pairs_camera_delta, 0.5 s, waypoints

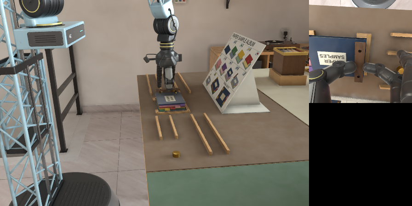R 60 -64 1337, 4 95 31, -8 -30 95, 14, tips 0 -22 159, 30 95 176, 0 15 160, -30 95 176. Camera 448, -3 -94 -34

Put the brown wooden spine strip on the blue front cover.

position x=+0 y=+4 z=+2 rotation rx=+0.0 ry=+0.1 rz=-0.2 grip=-14 thumb thumb_x=+0 thumb_y=+19 thumb_z=-12 index index_x=+0 index_y=+0 index_z=+0 middle middle_x=+0 middle_y=-27 middle_z=-18 ring ring_x=+0 ring_y=+0 ring_z=+0
